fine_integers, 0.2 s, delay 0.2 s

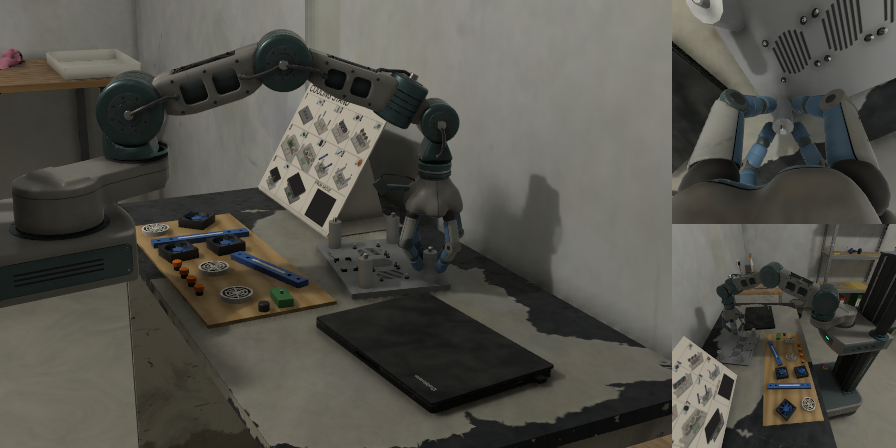R 678 -183 55, 0 0 -100, 100 2 0, 34, tips 0 -26 157, 27 0 157, 0 27 158, -27 0 158. Base. Camera -310 -1392 641, 51 80 -32, 84 -54 1
67818,-18328,5541,-22035,-22382,-11,3418,0,-2649,15700,2696,0,15717,0,2669,15757,-2695,0,15777,0,0,0

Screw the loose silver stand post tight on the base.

67812,-18309,5564,-10636,-29513,14,3429,0,-2572,15697,2677,0,15799,0,2655,15756,-2647,0,15734,-2,1,-2
